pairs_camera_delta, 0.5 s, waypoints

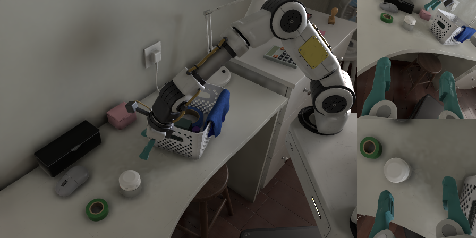R -94 72 923, -45 66 60, -2 -68 73, 72. L 87 334 642, -45 -37 81, 84 -47 26, 72. Camera 1572, 0 -73 -68

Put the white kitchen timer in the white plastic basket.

R: position x=-32 y=+82 z=+7 rotation rx=-0.9 ry=-11.6 rz=-4.5 | L: rotation rx=+0.0 ry=+0.0 rz=+0.1
